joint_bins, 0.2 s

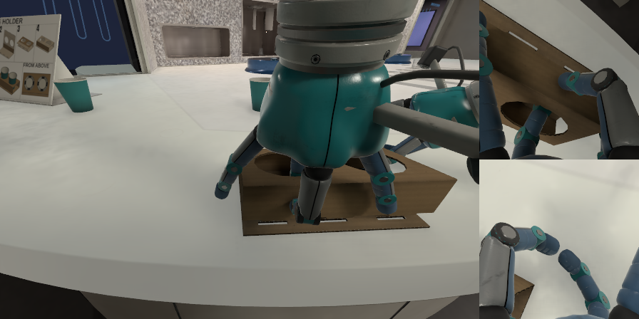R joints 36 72 -51 124 -132 35 6, 470 -225 983, 60 50 -62, -17 -68 -72, 5, tips 0 -9 111, 96 0 108, 0 9 111, -95 0 109. L joints 89 14 -78 109 -104 86 -77, 304 -57 995, 16 -6 -98, -97 16 -17, 0, tips 0 8 120, 80 0 120, 0 -4 118, -77 0 121. Torso joints 508. Base. Head 0 31. Camera 164 1 1125, 85 0 -52, 0 -100 0

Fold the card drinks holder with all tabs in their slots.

128 128 128 128 128 128 128 9 128 128 128 128 128 128 128 128 128 128 128 128 127 128 127 128 127 127 128 0 128 127 127 128 128 128 128 129 128 128 128 128 128 128 128 128 128 128
